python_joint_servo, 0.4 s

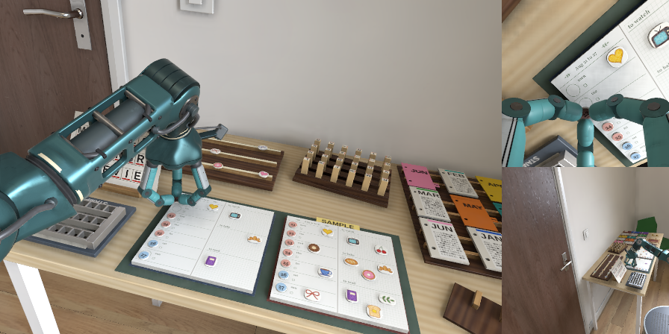R joints 23 -1 110 26 -77 140, 411 -90 27, 0 0 -100, -95 -31 0, 10, tips 0 -13 137, 12 7 136, -11 7 137. Torso joints 676. Base. Camera -62 -282 410, 85 11 -51, 18 -98 8
arm.servo_j([0.404, -0.025, 1.915, 0.450, -1.350, 2.446])
arm.gripper.move(0.010)
arm.move_thumb(0.000, -0.013, 0.137)
arm.move_index(0.012, 0.007, 0.136)
arm.move_middle(-0.011, 0.007, 0.137)
torso.move(0.676)
base.move(0.000, 0.000, 0.000)

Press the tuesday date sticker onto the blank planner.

arm.servo_j([0.397, -0.037, 1.885, 0.424, -1.287, 2.481])
arm.gripper.move(0.000)
arm.move_thumb(0.000, -0.010, 0.135)
arm.move_index(0.008, 0.004, 0.133)
arm.move_middle(-0.006, 0.004, 0.134)
